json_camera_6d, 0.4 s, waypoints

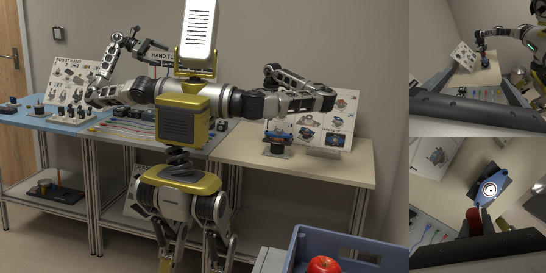R 284 -88 1804, -3 94 35, 53 31 -79, 17. L -197 -367 1830, 94 35 -4, -29 69 -66, 110. Base. Camera 704, 3 -94 -35
{"right": {"position": [0.284, -0.088, 1.804], "rotation": [0.846, -0.161, 0.508, 0.532, 0.311, -0.788], "gripper": 0.017}, "left": {"position": [-0.197, -0.367, 1.830], "rotation": [0.199, -0.633, -0.748, -0.286, 0.693, -0.662], "gripper": 0.110}, "base": [0.000, 0.000, 0.000]}

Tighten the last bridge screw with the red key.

{"right": {"position": [0.300, -0.095, 1.795], "rotation": [0.315, -0.320, 0.894, 0.948, 0.139, -0.285], "gripper": 0.000}, "left": {"position": [-0.197, -0.367, 1.830], "rotation": [0.199, -0.633, -0.748, -0.286, 0.693, -0.662], "gripper": 0.110}, "base": [0.000, 0.000, 0.000]}
